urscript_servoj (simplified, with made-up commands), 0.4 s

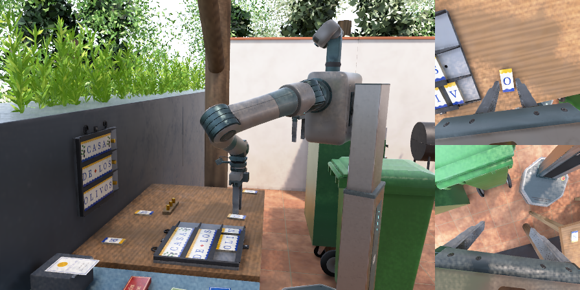R joints 90 88 -94 142 -93 87 -126, 345 -415 1036, 0 0 -100, 0 100 0, 128. L joints 63 73 -108 140 50 -70 -85, 307 348 841, 0 0 -100, 33 -94 0, 45. Torso joints 798. Base. Camera -401 1556 1367, 55 -82 -18, -83 -56 1
right: servoj([1.5775, 1.5396, -1.6433, 2.4741, -1.6246, 1.5243, -2.2047])
right: rq_move(0)
left: servoj([1.1071, 1.2751, -1.8871, 2.4420, 0.8669, -1.2268, -1.4871])
left: rq_move(164)
set_torso([0.798])
set_base([0.000, 0.000, 0.0000])

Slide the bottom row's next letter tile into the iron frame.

left: servoj([1.0799, 1.2681, -1.8968, 2.4036, 0.8424, -1.1841, -1.5067])
set_base([0.000, 0.000, -0.0004])
